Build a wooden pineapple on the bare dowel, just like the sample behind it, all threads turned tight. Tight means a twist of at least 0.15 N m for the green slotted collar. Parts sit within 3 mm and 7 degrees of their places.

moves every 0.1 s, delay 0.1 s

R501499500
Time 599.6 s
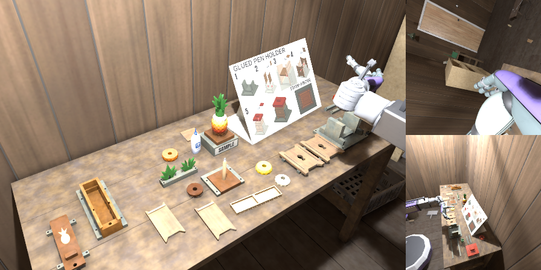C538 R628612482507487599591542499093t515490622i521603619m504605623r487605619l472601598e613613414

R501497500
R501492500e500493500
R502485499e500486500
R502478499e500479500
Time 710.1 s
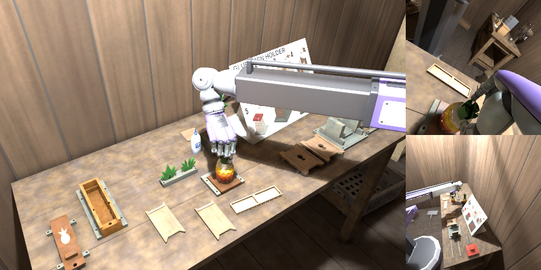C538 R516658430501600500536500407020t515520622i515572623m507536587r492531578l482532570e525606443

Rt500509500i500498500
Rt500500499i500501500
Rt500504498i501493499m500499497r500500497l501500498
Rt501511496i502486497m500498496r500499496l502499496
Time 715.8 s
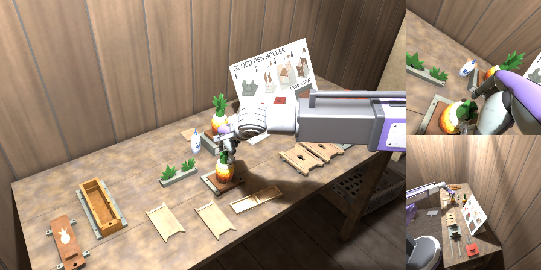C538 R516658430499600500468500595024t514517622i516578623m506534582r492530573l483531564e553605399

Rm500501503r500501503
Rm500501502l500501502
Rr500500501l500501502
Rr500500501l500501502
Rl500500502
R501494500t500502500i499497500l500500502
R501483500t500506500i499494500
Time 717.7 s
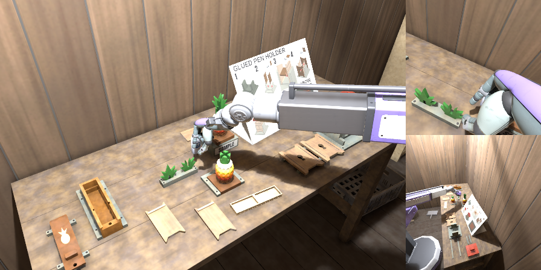C538 R494664444471594481446500584007t515529622i515566623m506536587r491531578l482532570e550614423

hold
R497508498
R493515496
R492519496
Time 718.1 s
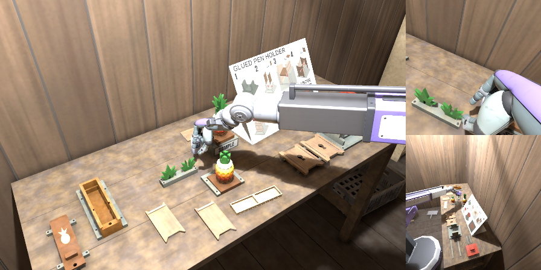C538 R494665444471594481446500584007t515529622i515566623m506536587r491531578l482532570e550614422

R494517497
R495515497500501500500
R496514497
R497513497
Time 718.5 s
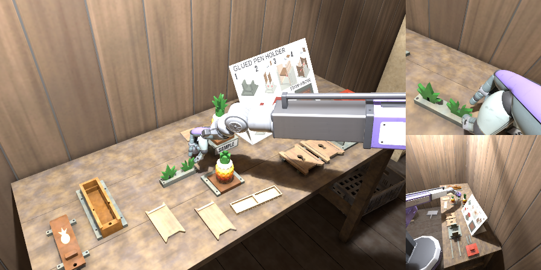C538 R491672443471594481446500584007t515529622i515566623m506536587r491531578l482532570e546621421

R497511497
R498506498
hold
hold
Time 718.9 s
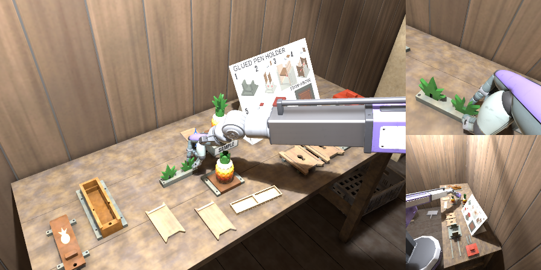C538 R489677442471594481447500585007t515529622i515566623m506536587r491531578l482532570e545625420

hold
Rt500504500i501496499
Rt500505500i501495499
Rt500505500i501497499
Rt500504500i500502500
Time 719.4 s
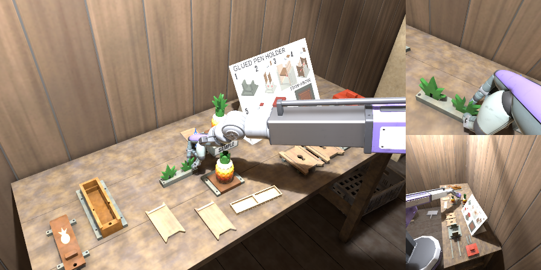C538 R489677442471594481447500585001t515533622i516562622m506536587r491531578l482532570e545625420

Rt500504500i499504501
Ri499504501
Rt500504500i499507501
Rt500504500
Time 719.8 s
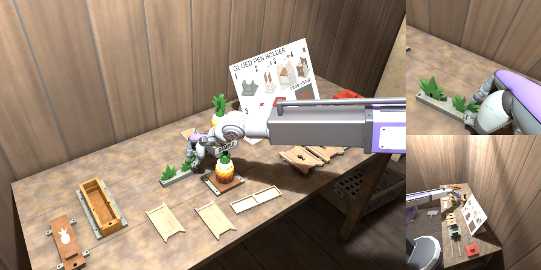C538 R489677442471594481447500585000t515537622i515566623m506536587r491531578l482532570e545625420

Rt500504500
Rt500504500i500502500
Rt499504500
Rt499501500i500496500
Rt500504498i501491499m500499497r500499497l501500499
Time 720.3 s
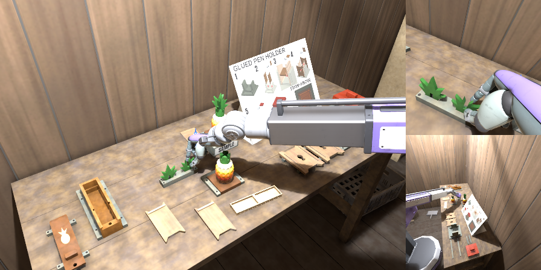C538 R489677442471594481447500585000t516540623i515571623m506537588r491531578l482532570e545625420

Rt499502499i500496499m500499499r500500499l500500501
Rt499504499i500495499
Rt499503500i500499500
Ri500501501
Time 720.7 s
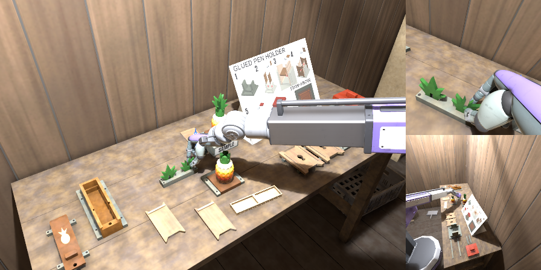C538 R489677442471594481447500585000t515541622i515564622m506537587r491531578l482532570e545625420

Ri500501500
Ri500498500
hold
Ri500499500
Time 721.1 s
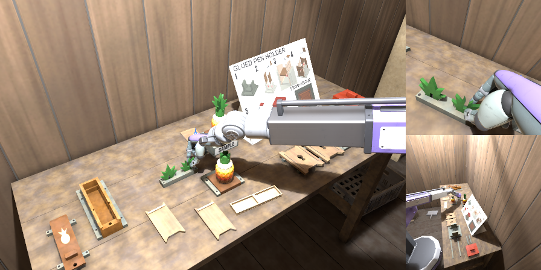C538 R489677442471594481447500585000t515541623i516563622m506537587r491531578l482532571e545625420

Ri500499500
Ri501496499
hold
Rt500502499
Rt500503498i499507501
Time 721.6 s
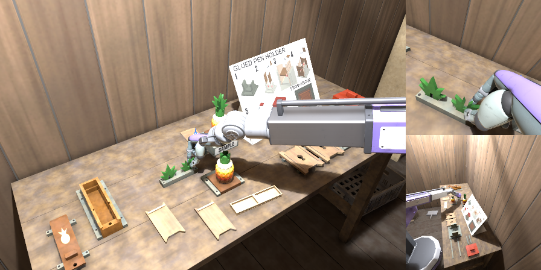C538 R489677442471594481447500585000t515540623i516560622m506537587r491531578l482532571e545625420

Rt501511495i500499500m500499498r500499498l501500499
Rt501518492i501490498m500498496r500499496l502499497
Rt502521490i503482495m500498496l502499496
Rm501498496r500499496l502499496
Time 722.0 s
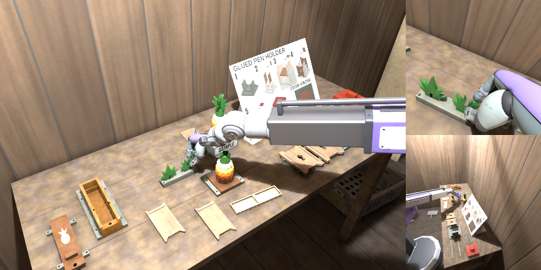C538 R489677442471594481447500585000t516543621i516562622m506537587r492531577l482532570e545625420

Rt502522490i503482494m501498496r500499496l502499496
Rm501498496r500499496l501499496
Rt501522490m500498496r500499496l501499496
Rm500498496r500499496l501500497
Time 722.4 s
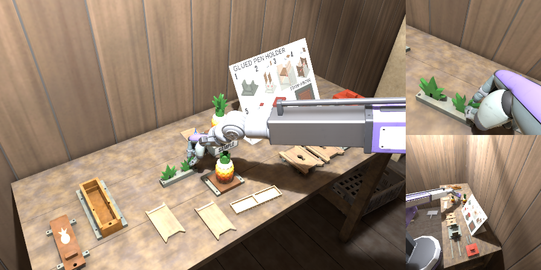C538 R489677442471594481447500585000t517545621i517560622m506537585r492530573l483530564e545625420

Rm500498496r500499496l501500497
R501497500
R501487500m500498496r500499496l501501498
R502475500
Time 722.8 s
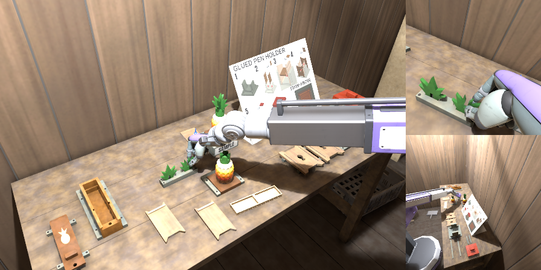C538 R489677442471594481447500585000t517545621i517561622m506537583r492529569l483530560e545625420

R504466499t501520490m501498496r500500496l500501499
R509463499
R516459498500499500500m501499496l500501499
R524458498
